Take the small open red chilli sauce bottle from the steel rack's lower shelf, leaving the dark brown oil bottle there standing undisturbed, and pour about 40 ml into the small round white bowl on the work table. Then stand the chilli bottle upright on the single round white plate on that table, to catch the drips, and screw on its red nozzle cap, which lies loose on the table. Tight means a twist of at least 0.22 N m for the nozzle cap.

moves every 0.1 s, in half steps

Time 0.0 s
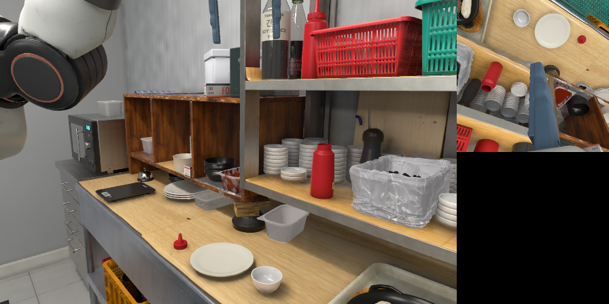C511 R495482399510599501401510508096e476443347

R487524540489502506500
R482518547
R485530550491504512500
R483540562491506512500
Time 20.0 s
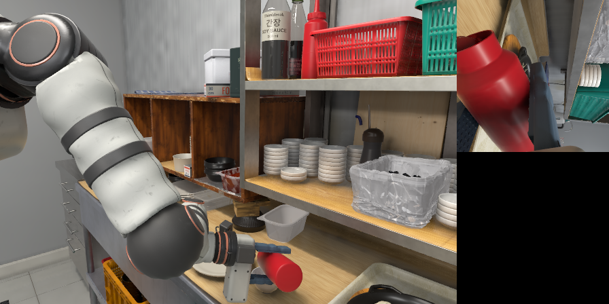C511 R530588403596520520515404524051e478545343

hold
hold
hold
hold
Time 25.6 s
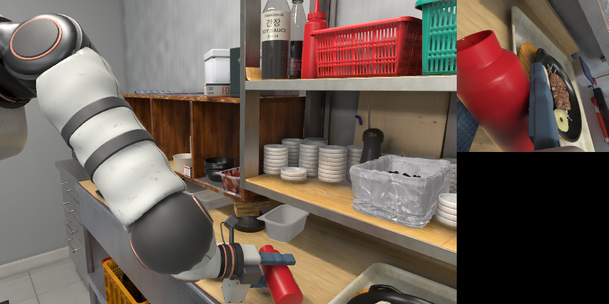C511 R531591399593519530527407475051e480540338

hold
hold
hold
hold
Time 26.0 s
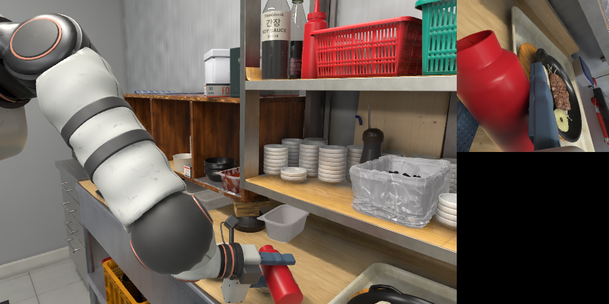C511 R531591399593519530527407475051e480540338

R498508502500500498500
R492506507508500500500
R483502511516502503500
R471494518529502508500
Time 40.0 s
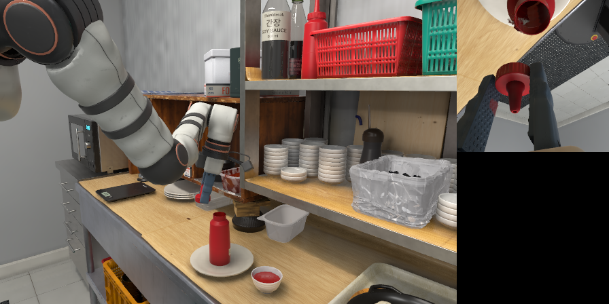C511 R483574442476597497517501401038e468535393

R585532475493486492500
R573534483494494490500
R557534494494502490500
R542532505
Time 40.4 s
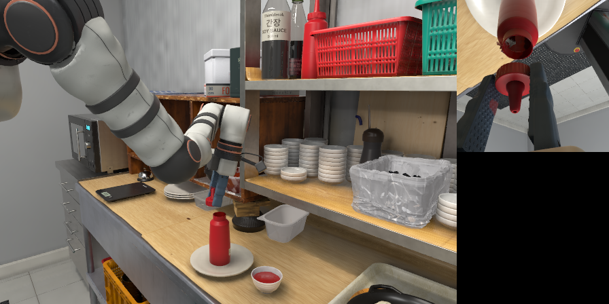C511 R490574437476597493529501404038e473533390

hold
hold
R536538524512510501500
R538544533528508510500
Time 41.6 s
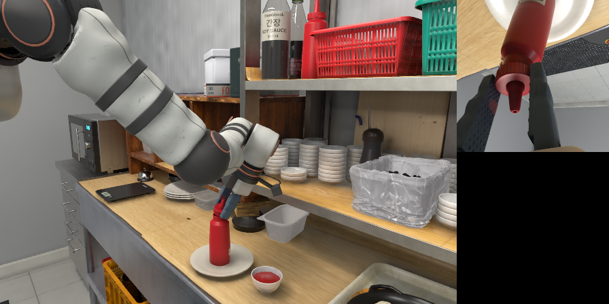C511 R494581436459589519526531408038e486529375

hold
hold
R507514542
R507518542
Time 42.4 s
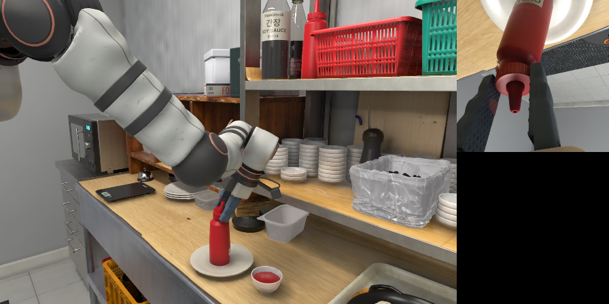C511 R494583436458589518526531408038e485529375

R505506554
R505506554
R507506553503504488500
R515508546496506483500
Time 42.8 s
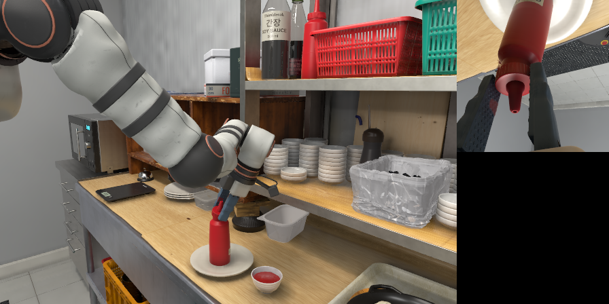C511 R493582437461591514527526407038e483530378

R518510541490508481500
R521514535486508481500
R526518530484508480500
R532522521481510482500
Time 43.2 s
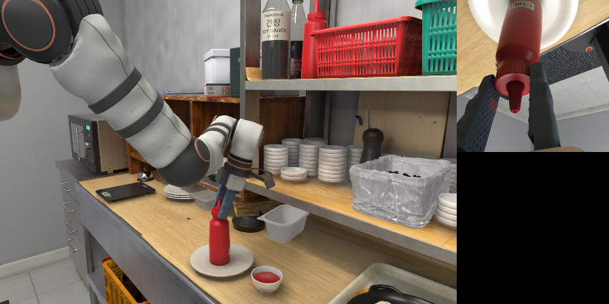C511 R493582437470595504528513405038e478533384

R538526512481510482500
R543526511483510482500
R543526509487512485500
R544528503
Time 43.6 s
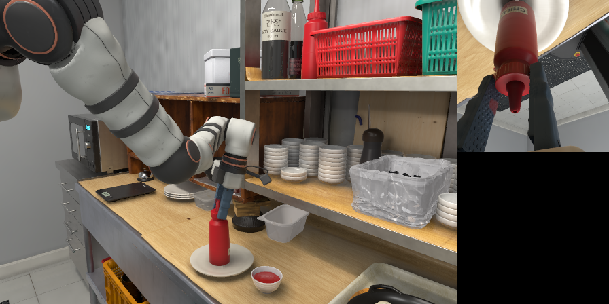C511 R493582437477597494530501404038e473533390

hold
hold
hold
hold
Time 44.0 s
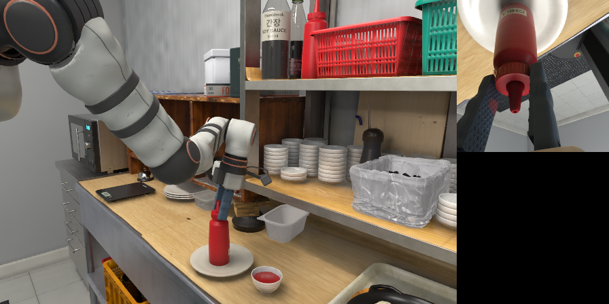C511 R493583436477597494529501404038e473534390

hold
hold
hold
hold
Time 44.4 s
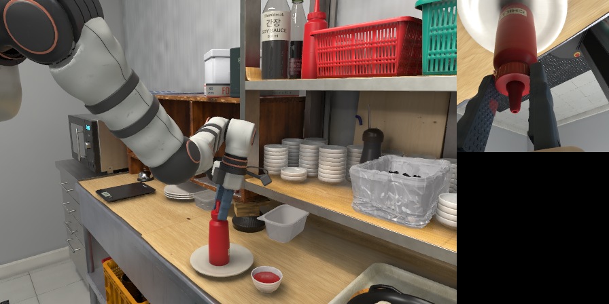C511 R493583436477597494529501404038e473534390

R545526508
R547526508493512492500
hold
hold
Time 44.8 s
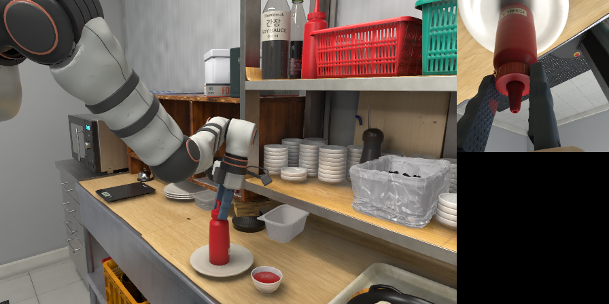C511 R493583437476597493530501405038e473533391

hold
hold
hold
hold
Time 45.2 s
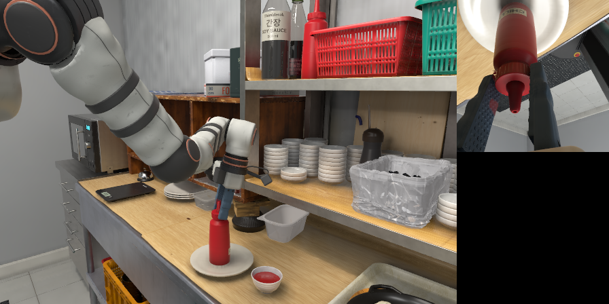C511 R493583437477597493530501404038e473533391

hold
hold
hold
hold
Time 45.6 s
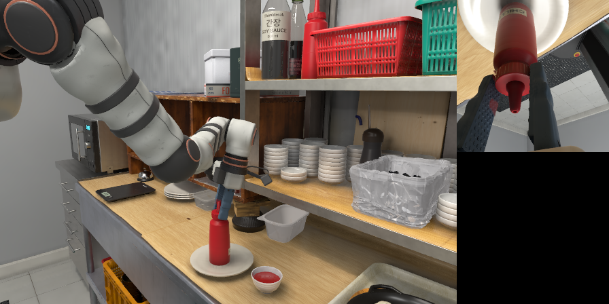C511 R493583437477597493530501404038e473533391

hold
hold
hold
hold
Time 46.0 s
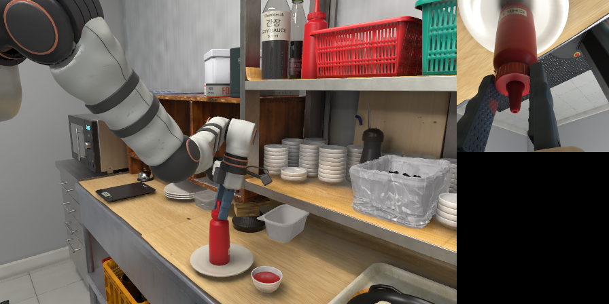C511 R493583437477597493530501405038e473533391

hold
hold
hold
hold
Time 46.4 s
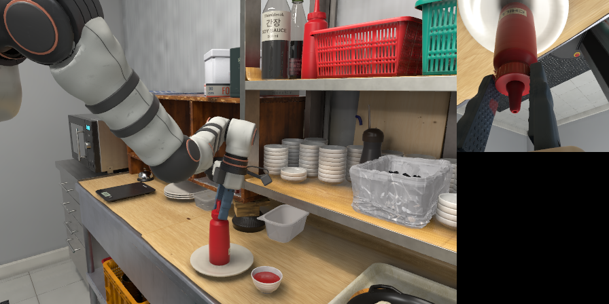C511 R493583437477597493530501405038e473533391

hold
R542528505495518493500
R540530506495526493500
R534528512498548491500
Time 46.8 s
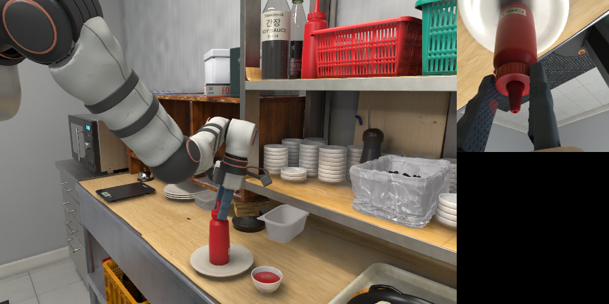C511 R493583437476597496521501402038e473533390

R522526519499572494500
R508524528502584498500
R501522535504588501500
R493520541506590501500
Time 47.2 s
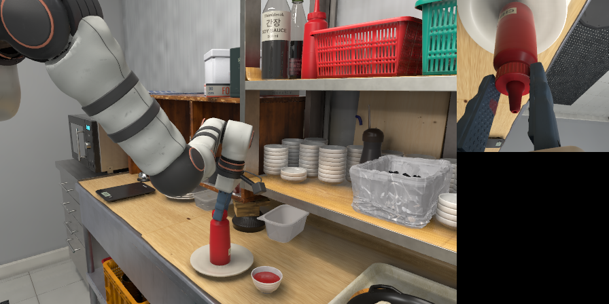C511 R490583437477597510464501407038e476535381

R486518546505590503500
R483518550505590505500
R485518550505590505500
R490518547505588505500
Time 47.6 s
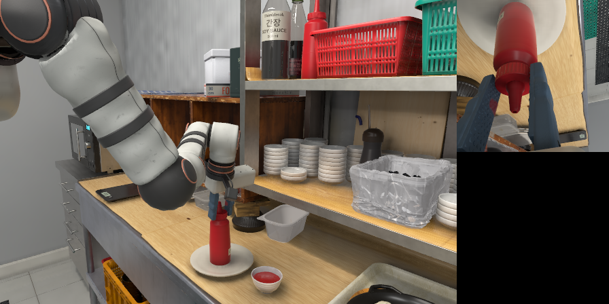C511 R488583439488597521415501448038e473538374

R497520542503588503500
R507524536502590502500
R516526528500590500500
R516534522496590499500
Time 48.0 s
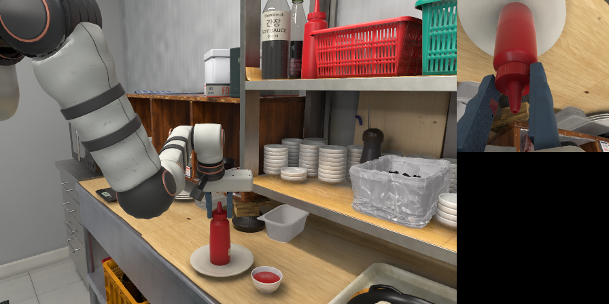C511 R487583442503597525400501508038e465542374

R515540514492590500500
R517548506491590502500
R516552501489590502500
R516554499487590501500
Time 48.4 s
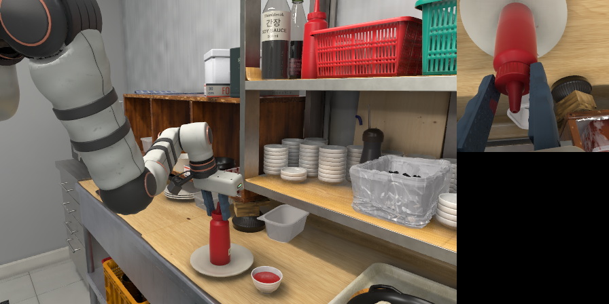C511 R488583445517597518425501566038e456543382

R517558496487590503500
R518560492487590503500
R517564487485590503500
R518566481483590502500
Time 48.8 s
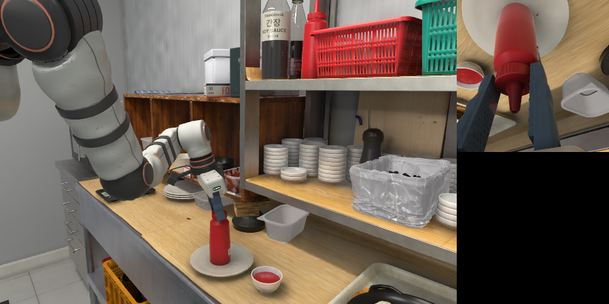C511 R491583446524597505480500598038e453541391

R518570475481590502500
R519572467479590502500
R519574461477590501500
R518578455475592501500
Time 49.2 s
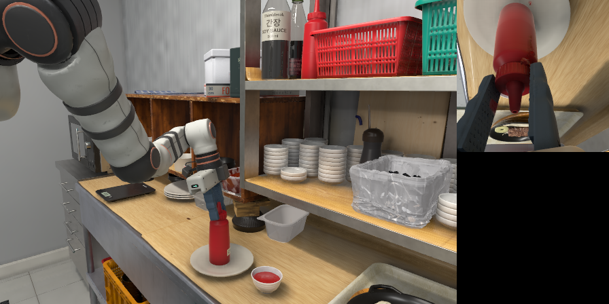C511 R493583446522597490542500591038e454536399

R517578450475592503500
R515578450475592503500
R513576450473588502500
R510572455474558505500
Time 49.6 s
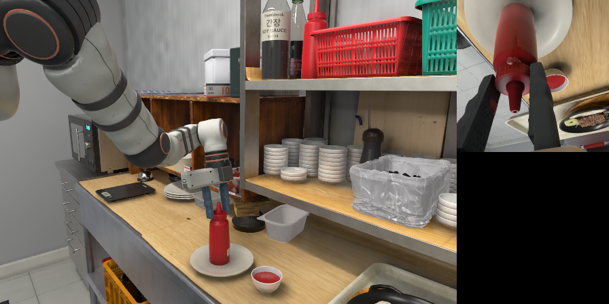C511 R496583444512597479586500552038e458531405

R505566458474526507500
hold
hold
hold
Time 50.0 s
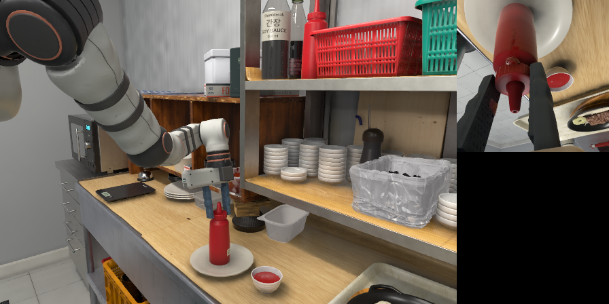C511 R496583444512597479587500549038e459531406

hold
hold
R503566460
hold
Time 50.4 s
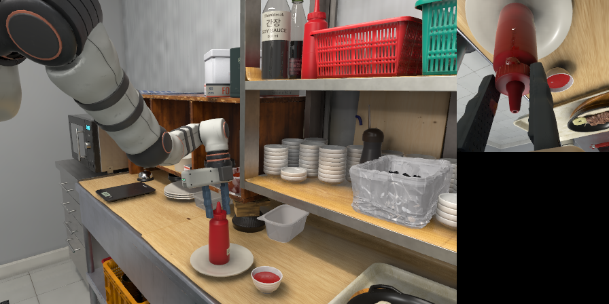C511 R496583445512597480587500549038e459531406

hold
hold
hold
hold
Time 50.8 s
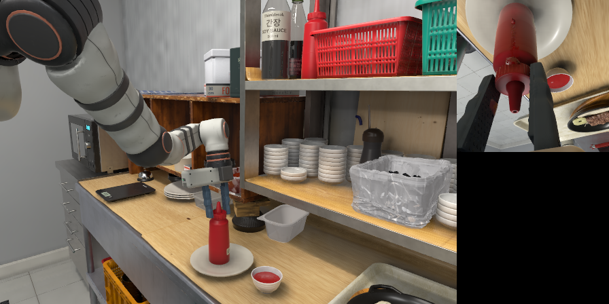C511 R496583445512597480587500549038e459531406

hold
hold
hold
hold
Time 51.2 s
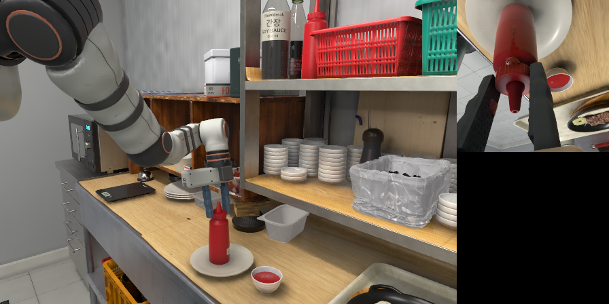C511 R496583445512597480587500549038e459531406

hold
R501568455474508507514
hold
R503566458
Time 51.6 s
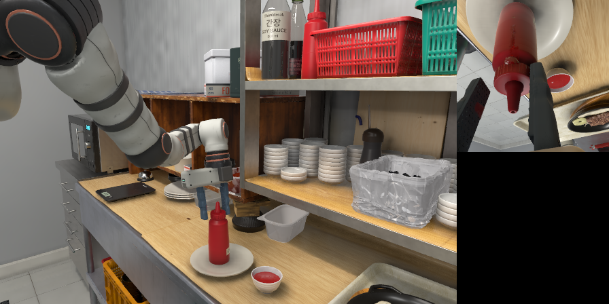C511 R495583445512597480587500549052e459531405

hold
hold
R505566460
R508566463
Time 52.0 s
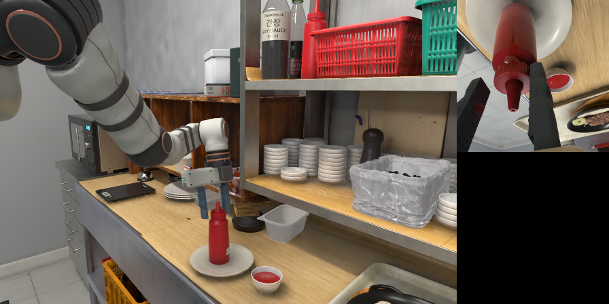C511 R496583445512597480587500549052e459531406

R505566466472482508500
R498570471472436508500
R489568475474408507500
R485562476476402505500
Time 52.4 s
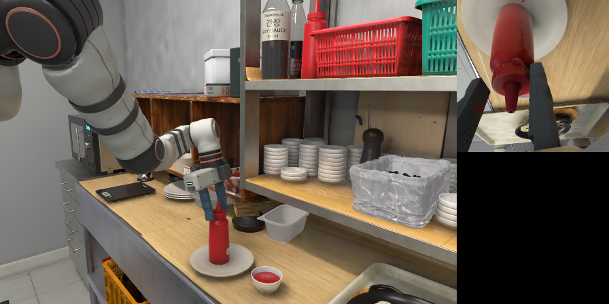C511 R494583448522597488547500588052e455533404

R484558480479400504500
R483554482483400502500
R484548480485400503500
R486544481487400501500
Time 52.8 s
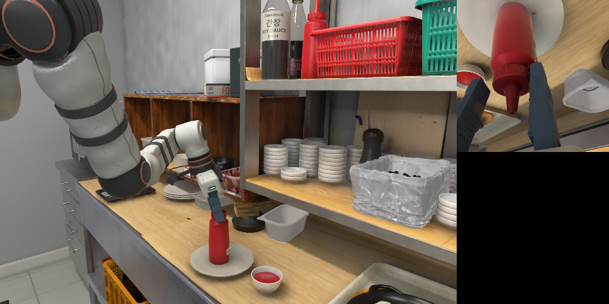C511 R489583448526596509469500595052e451541392

R490540481492400500500
R492538480494400501500
R496534479496400499500
R503524484498400498500
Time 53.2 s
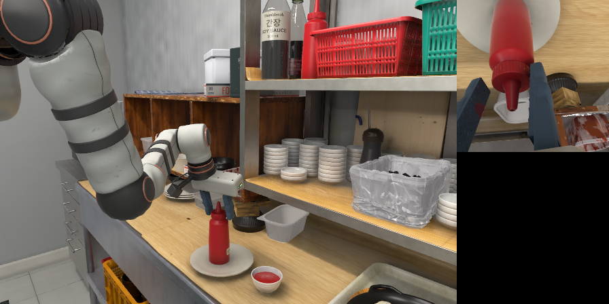C511 R486582445513595529410499543052e456544378

R509512498503402497500
R500510508509402498500
R495504522514402501500
R494502527513402505500
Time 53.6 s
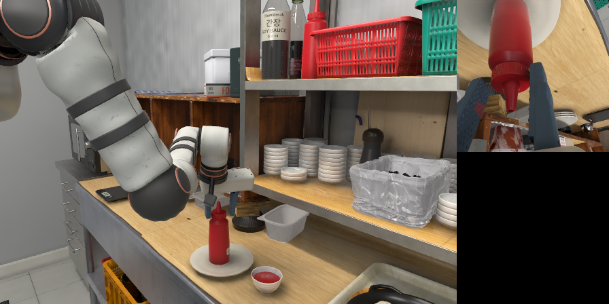C511 R486583440488594531407500462052e471540368

R492504535511430506500
R488504546511476506500
R481504549
R477504548507506508500
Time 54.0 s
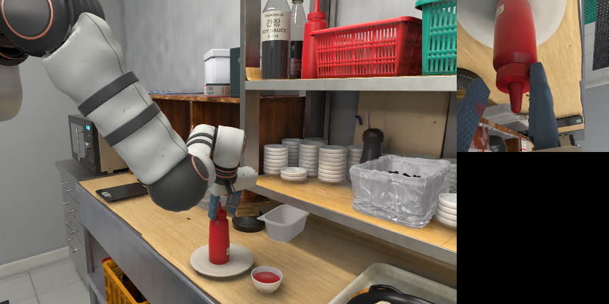C511 R488583439481594529419501442052e478536368

hold
hold
hold
hold
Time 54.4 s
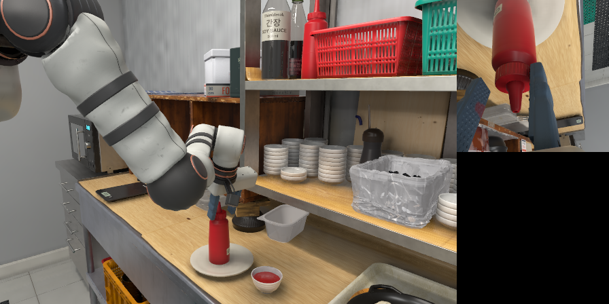C511 R487583440480594529419500442052e477536369

hold
R480502547
hold
hold
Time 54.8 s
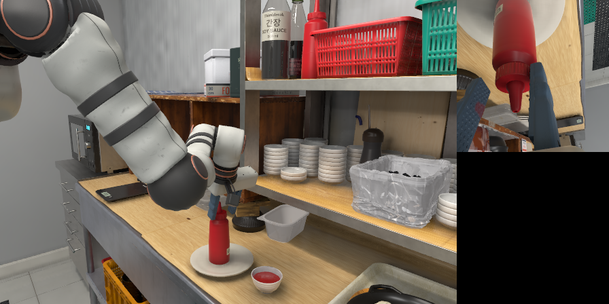C511 R488583440480594529419501442052e478536369

R478504546509504508478
hold
hold
R478502546
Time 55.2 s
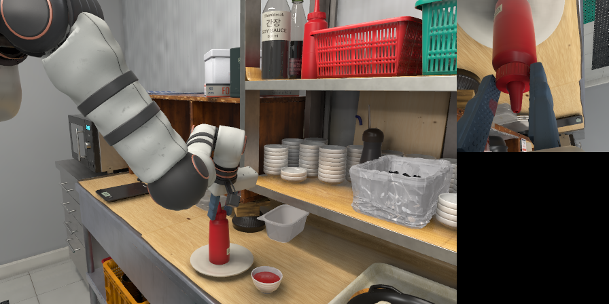C511 R488583440480594529419500442038e478536369

hold
hold
hold
hold
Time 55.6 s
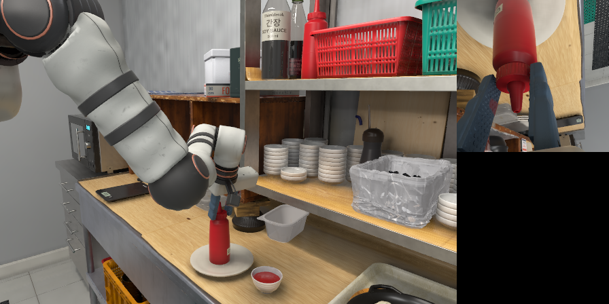C511 R488583440480594529419500442038e478536369

hold
hold
R475504548509506506500
R477508550509512506500
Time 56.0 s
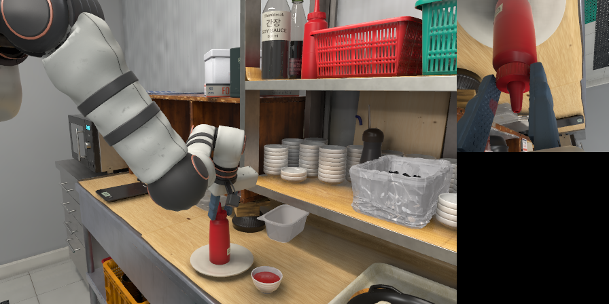C511 R488583440481594529418501443038e478536369

R480508553509528506500
R486508556509554506500
R493510552505576505500
R502514546503586503500
